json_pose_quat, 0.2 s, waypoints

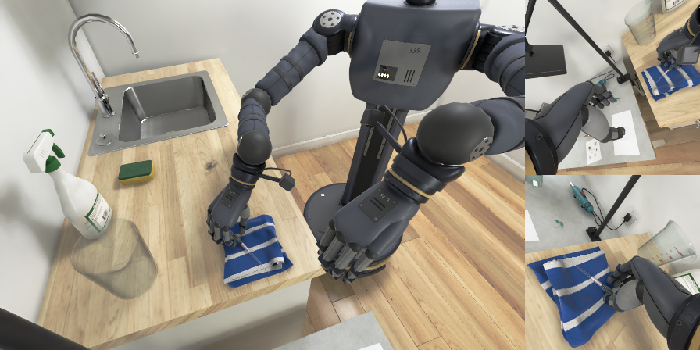R 708 -226 936, 0 0 -100, 97 -22 0, 21, tips 15 29 125, 21 65 126, 4 65 125, -13 66 121, -28 67 109. L 725 15 1090, 0 0 -100, -83 56 0, 55, tips 15 -12 125, 21 -82 125, 4 -82 126, -12 -83 122, -28 -84 110. Camera 972 12 1482, -61 -36 -71, -46 89 -5
{"right": {"position": [0.708, -0.226, 0.936], "rotation": [0.001, -0.782, -0.623, -0.001], "gripper": 0.021, "thumb": [0.015, 0.029, 0.125], "index": [0.021, 0.065, 0.126], "middle": [0.004, 0.065, 0.125], "ring": [-0.013, 0.066, 0.121], "little": [-0.028, 0.067, 0.109]}, "left": {"position": [0.725, 0.015, 1.090], "rotation": [0.002, 0.469, -0.883, 0.000], "gripper": 0.055, "thumb": [0.015, -0.012, 0.125], "index": [0.021, -0.082, 0.125], "middle": [0.004, -0.082, 0.126], "ring": [-0.012, -0.083, 0.122], "little": [-0.028, -0.084, 0.110]}}

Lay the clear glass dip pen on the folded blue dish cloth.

{"right": {"position": [0.708, -0.226, 0.944], "index": [0.021, 0.064, 0.126], "little": [-0.028, 0.068, 0.109]}, "left": {"middle": [0.004, -0.082, 0.125]}}
